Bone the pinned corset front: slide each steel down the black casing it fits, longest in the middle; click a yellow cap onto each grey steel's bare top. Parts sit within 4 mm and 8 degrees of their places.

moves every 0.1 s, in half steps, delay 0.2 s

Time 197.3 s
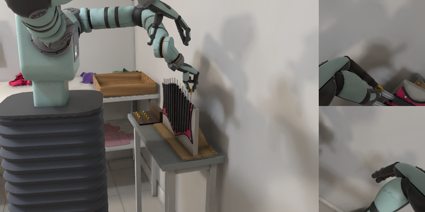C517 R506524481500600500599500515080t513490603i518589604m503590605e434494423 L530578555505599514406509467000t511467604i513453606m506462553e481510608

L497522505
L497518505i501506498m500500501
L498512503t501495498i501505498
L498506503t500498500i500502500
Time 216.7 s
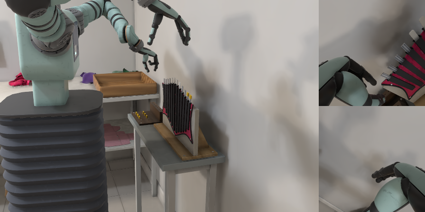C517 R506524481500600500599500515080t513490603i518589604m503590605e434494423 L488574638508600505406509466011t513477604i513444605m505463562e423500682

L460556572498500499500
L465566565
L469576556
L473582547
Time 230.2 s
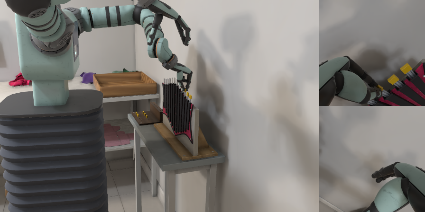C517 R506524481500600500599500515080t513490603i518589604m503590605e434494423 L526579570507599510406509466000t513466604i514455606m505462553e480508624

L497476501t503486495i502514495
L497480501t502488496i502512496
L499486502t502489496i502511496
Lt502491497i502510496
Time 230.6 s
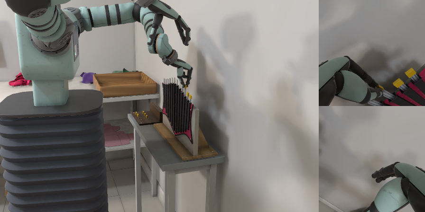C517 R506524481500600500599500515080t513490603i518589604m503590605e434494423 L526575570507599510406509466000t513467605i513454606m505462552e479506625

Lm500501501
Lt502491497i501509497
L497498501t502492497i501508497
L499504502t502492498m500500501
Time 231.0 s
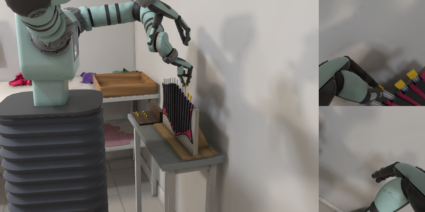C517 R506524481500600500599500515080t513490603i518589604m503590605e434494423 L526575570507599510406509466000t513467605i514454606m505462553e479505625

L498510503
L498518503m500500501
L499522504
L499520504i501508498m500500501
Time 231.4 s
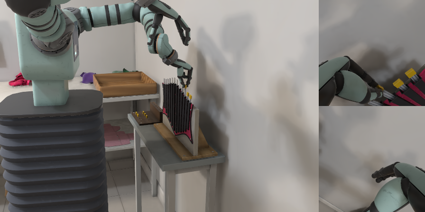C517 R506524481500600500599500515080t513490603i518589604m503590605e434494423 L526577570507599510406509467000t513468605i514454606m505462554e479506625

L499516504t501494498i501506498
Lt500498499i500502499
Lt500501500i500499500m500500499
Li500498500
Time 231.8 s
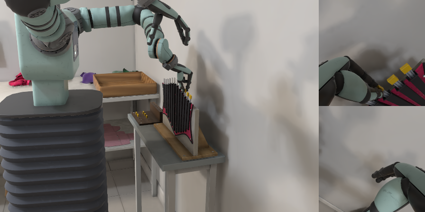C517 R506524481500600500599500515080t513490603i518589604m503590605e434493423 L526581570507599510406509466000t513468605i514455606m505462555e480509624

Lt501501500i500497500
Lt501502500i500497500
Lt500505499i499494500m500500501
Lt500508499i499492500m500502503
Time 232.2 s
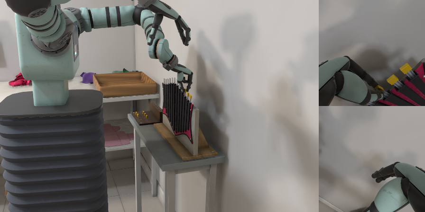C517 R506524481500600500599500515080t513490603i518589604m503590605e434493423 L526581571506599510406509466002t513471605i514452606m505462554e480510624

Lm500500503
Lt500503500m500502504
Lm500500505
hold
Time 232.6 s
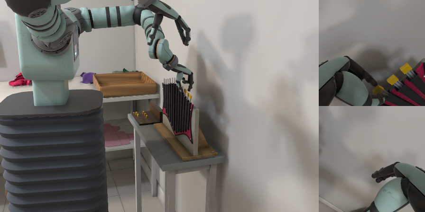C517 R506524481500600500599500515080t513490603i518589604m503590605e434494423 L526581571507599510406509466011t513478605i513445606m505463557e480510624

Lt500499500m500499503
L497486501
L497472501m500500501
L495460504m500500501
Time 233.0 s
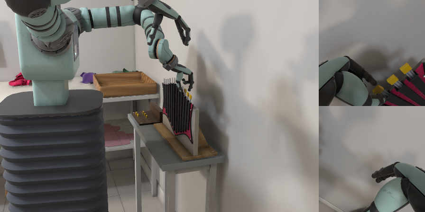C517 R506524481500600500599500515080t513490603i518589604m503590605e434494423 L526580570507599510406509466011t513477605i513444606m505463561e480509624

L493454510
L484458533
L475468558
L464480580
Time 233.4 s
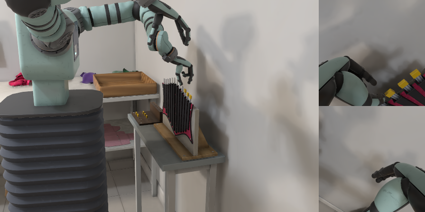C517 R506524481500600500599500515080t513490603i518589604m503590605e434494423 L525572572507599509406510467011t513477605i513444606m506464562e479505626

L458488593497500501500
L455494597
L455498597
L455498597500500500500
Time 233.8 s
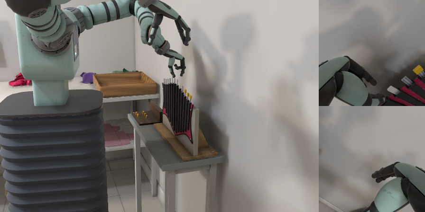C517 R506524481500600500599500515080t513490603i518589604m503590605e434494423 L518569589507599508406510467011t513477605i513444606m506464562e472500642

L456498599
L456500599499498502500
L455502597497498501500e412496571
L456506596
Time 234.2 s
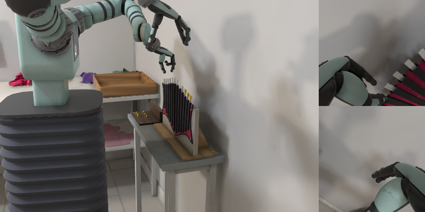C517 R506524481500600500599500515080t513490603i518589604m503590605e434494423 L507569613508599507406509467011t513477605i513444606m506464562e454499666

L456512596
L457518594499500502500
L459526591497500501500
L460538586
